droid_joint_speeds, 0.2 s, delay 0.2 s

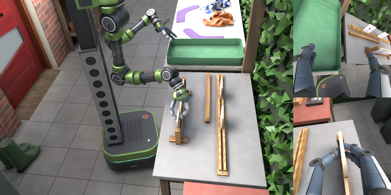R joints 34 -11 123 153 61 -30, 330 -565 144, -28 -68 -67, -94 35 2, 2, tips 0 -9 144, 12 9 146, -12 10 146. L joints 22 -17 130 80 -102 65, 429 142 192, 60 -51 -62, -33 -86 38, 126, tips 0 75 145, 12 -74 147, -12 -74 147. Torso joints 636. Base. Camera 168 -1556 1220, 1 74 -67, 99 -11 -11

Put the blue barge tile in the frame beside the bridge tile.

[-0.01, 0.00, -0.18, -0.07, -0.12, 0.09, 1.00, 0.000, -0.005, 0.005, 0.000, 0.000, 0.000, 0.000, 0.000, 0.000, 0.00, 0.00, 0.00, 0.00, 0.00, 0.00, 0.00, 0.000, 0.000, 0.000, 0.000, 0.000, 0.000, 0.000, 0.000, 0.000, 0.000, 0.000, 0.000, 0.00]
